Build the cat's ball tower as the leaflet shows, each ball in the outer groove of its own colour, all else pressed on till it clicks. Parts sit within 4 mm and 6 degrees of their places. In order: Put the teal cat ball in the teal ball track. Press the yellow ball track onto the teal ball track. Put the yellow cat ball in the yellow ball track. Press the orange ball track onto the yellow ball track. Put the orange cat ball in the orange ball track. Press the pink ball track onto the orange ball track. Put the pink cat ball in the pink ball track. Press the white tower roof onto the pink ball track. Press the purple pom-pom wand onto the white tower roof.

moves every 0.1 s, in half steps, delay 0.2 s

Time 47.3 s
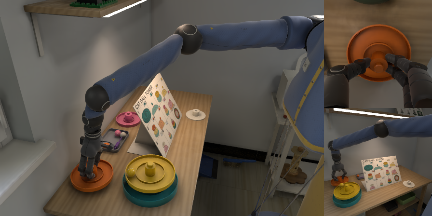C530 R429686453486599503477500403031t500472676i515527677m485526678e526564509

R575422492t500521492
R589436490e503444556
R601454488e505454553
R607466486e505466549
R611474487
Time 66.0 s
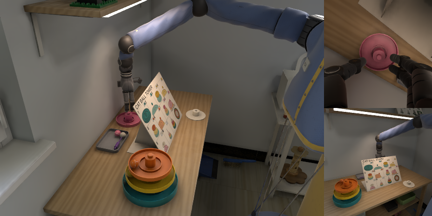C530 R453678571500600500528500404058t500459677i515539678m485540678e548546603

R503542495
R503554495502500499500t500505500i500495500m500495500
R501550497t500501500i500499500m500499500
R503542497t500504499i500497499m500497499
R504528499t500502500i500499500m500499500
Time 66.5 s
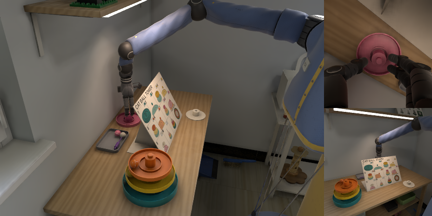C530 R452687570500600500528500404048t500464677i515534678m485535678e546551602

R503512497t500504499i500497499m500497499
Rt500500501i500500501m500499500
Rt500499500
hold
hold
hold
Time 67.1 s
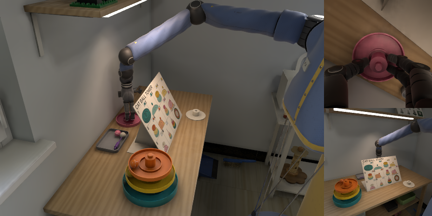C530 R453693570500600500528500404045t500466676i515533678m485533678e545556601

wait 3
Rt500504500i500494499m500496500
R502496499
Rt500504501i500494500m500496501
Rt500504500i500496500m500496500
Rt500504500i500501500m500496500
Rt500509497i500493498m500494498
Rt500516494i500487496m500489496
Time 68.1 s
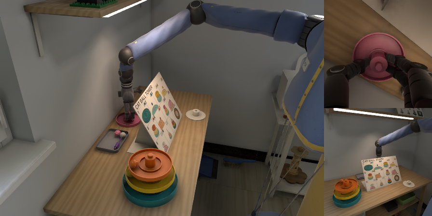C530 R453692570500600500528500404035t500471677i515528678m485528678e545556601

Rt500519493i500484495m500486495
Rt500517494i500486496m500487496
Rt500517494i500485496m500486496
R501486497i500486496m500487496
R501468496501500502500
R500446487501502502500m500487497e502470499
R498426473501504502500t500516495
R488418451501506504500t500519493i500485495m500486496
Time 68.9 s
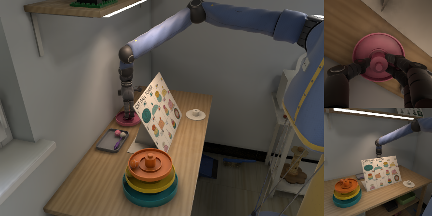C530 R453689570499600500527501404032t500472676i515526678m485527677e546555602

R481426428501510504500t500521493i500483495m500484495
R477442409501512504500t500522492i500482494m500483494
R474456399501512504500e468490441
R472464395499510504500t500520493i500483495m500484495e463494432
R472468395499510504500e465498431
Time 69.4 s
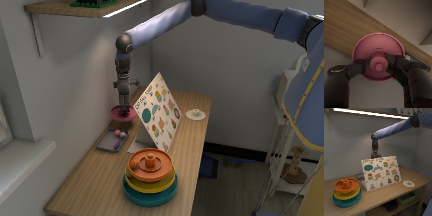C530 R448672553496600501520502402031t500473676i515526678m485527678e544545597

R472470395499512504500
R474472393499512504500t500519493i500484495m500485495
R471474392499512504500
R473476391499512504500e468506416
R477478392499514504500
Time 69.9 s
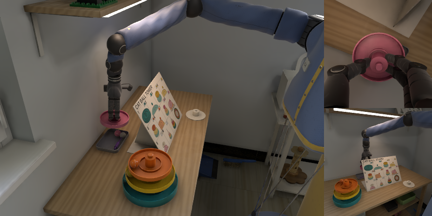C530 R441665526493600501509502400031t500473676i515526678m485527678e536543580

R483476390499512504500
R494474391499512504500
R511474391499512503500
R532474397498512501500e488494445
R549472406498512501500
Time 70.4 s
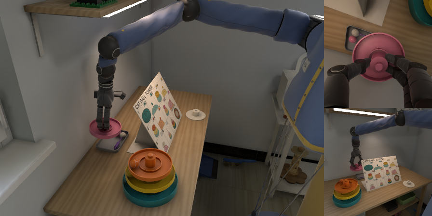C530 R436659497490599502497501400031t500473676i515526678m485527678e530544560

R567468415499512498500e498472469
R577464427499510496500e503458476
R583464431498510494500e503466482
R585466432498510494500e504464480
R588470434498508492500e504460473
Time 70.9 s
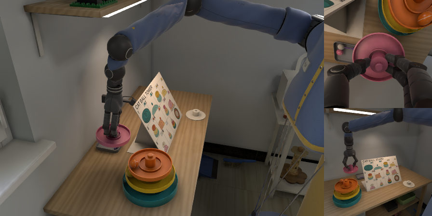C530 R452652475491600502487501401031t500473676i515526678m485527678e529537551

R588470434499508492500e504468473
R585474432498508492500e500482475
R583478433498506494500e504468467
R578484441500504494500e503470465
R569492446500504494500e499492471
